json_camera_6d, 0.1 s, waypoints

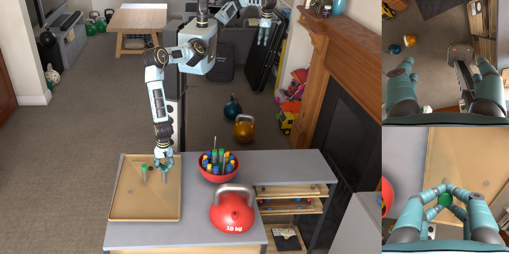R -125 191 1521, -2 83 56, -96 14 -23, 0, tips 19 -5 129, 19 7 129, -19 6 129, -19 -6 130. L 440 -532 1972, -2 83 56, -30 53 -80, 112, tips 19 66 131, 19 -66 131, -19 -66 131, -19 66 131. Base. Camera 1158, 2 -83 -56
{"right": {"position": [-0.125, 0.191, 1.521], "rotation": [0.272, 0.542, -0.795, -0.962, 0.139, -0.234], "gripper": 0.000, "thumb": [0.019, -0.005, 0.129], "index": [0.019, 0.007, 0.129], "middle": [-0.019, 0.006, 0.129], "ring": [-0.019, -0.006, 0.130]}, "left": {"position": [0.440, -0.532, 1.972], "rotation": [0.955, 0.180, -0.234, -0.295, 0.530, -0.795], "gripper": 0.112, "thumb": [0.019, 0.066, 0.131], "index": [0.019, -0.066, 0.131], "middle": [-0.019, -0.066, 0.131], "ring": [-0.019, 0.066, 0.131]}, "base": [0.000, 0.000, 0.000]}

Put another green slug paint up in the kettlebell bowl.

{"right": {"position": [-0.070, 0.159, 1.522], "rotation": [0.263, 0.543, -0.797, -0.965, 0.129, -0.230], "gripper": 0.000, "thumb": [0.017, 0.003, 0.125], "index": [0.019, -0.006, 0.123], "middle": [-0.019, -0.008, 0.122], "ring": [-0.019, 0.007, 0.123]}, "left": {"position": [0.441, -0.532, 1.973], "rotation": [0.955, 0.180, -0.235, -0.295, 0.529, -0.796], "gripper": 0.112, "thumb": [0.019, 0.066, 0.131], "index": [0.019, -0.066, 0.131], "middle": [-0.019, -0.066, 0.131], "ring": [-0.019, 0.066, 0.131]}, "base": [0.000, 0.000, 0.000]}
